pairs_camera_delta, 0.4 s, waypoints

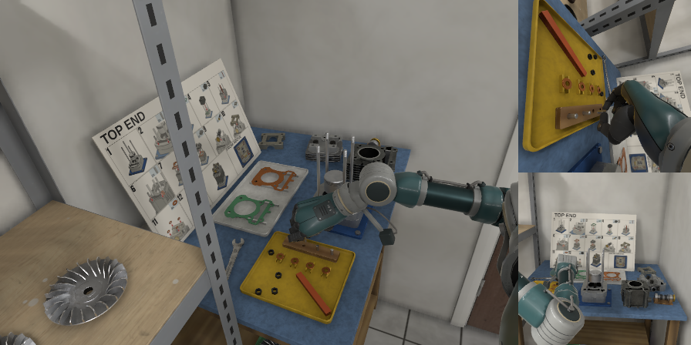R 98 150 843, -24 48 84, -90 20 -38, 0, tips 18 36 106, 19 53 108, 7 44 67, -10 41 60, -22 41 54. Base. Camera 1443, -10 -82 -57

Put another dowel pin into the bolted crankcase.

position x=+131 y=-76 z=-9 rotation rx=-2.6 ry=-18.0 rz=-12.4 thumb thumb_x=+0 thumb_y=+3 thumb_z=-1 index index_x=+1 index_y=-3 index_z=-1 middle middle_x=+0 middle_y=+0 middle_z=+0 ring ring_x=+0 ring_y=+0 ring_z=+0 little little_x=+0 little_y=+0 little_z=+0 | base forward=+0 left=+0 turn_left=+0.0
